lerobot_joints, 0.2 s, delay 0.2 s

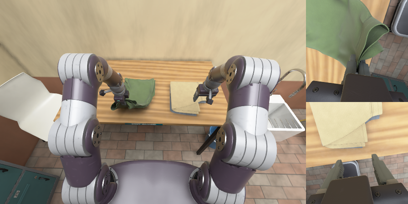R joints 13 24 25 87 4 34 -16, 509 -279 990, 17 1 -99, 0 -100 0, 67. L joints 0 32 15 97 0 26 -91, 505 185 955, 15 0 -99, -99 2 -15, 9. Torso joints 740. Base. Camera 18 0 1608, 60 1 -80, 1 -100 0
{"right_j1.pos": 12.6, "right_j2.pos": 24.1, "right_j3.pos": 25.3, "right_j4.pos": 87.3, "right_j5.pos": 4.3, "right_j6.pos": 33.8, "right_j7.pos": -16.0, "right_grip.pos": 71, "left_j1.pos": -0.4, "left_j2.pos": 32.3, "left_j3.pos": 15.4, "left_j4.pos": 97.4, "left_j5.pos": 0.2, "left_j6.pos": 26.0, "left_j7.pos": -91.0, "left_grip.pos": 9, "t1.pos": 740.1, "forward.pos": 0.0, "left.pos": 0.0, "turn_left.pos": 0.0}

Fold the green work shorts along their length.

{"right_j1.pos": 12.6, "right_j2.pos": 24.1, "right_j3.pos": 25.3, "right_j4.pos": 87.3, "right_j5.pos": 4.3, "right_j6.pos": 33.8, "right_j7.pos": -16.1, "right_grip.pos": 71, "left_j1.pos": -0.4, "left_j2.pos": 33.0, "left_j3.pos": 14.7, "left_j4.pos": 96.1, "left_j5.pos": 0.3, "left_j6.pos": 28.5, "left_j7.pos": -91.0, "left_grip.pos": 6, "t1.pos": 740.1, "forward.pos": 0.1, "left.pos": 0.0, "turn_left.pos": 0.0}
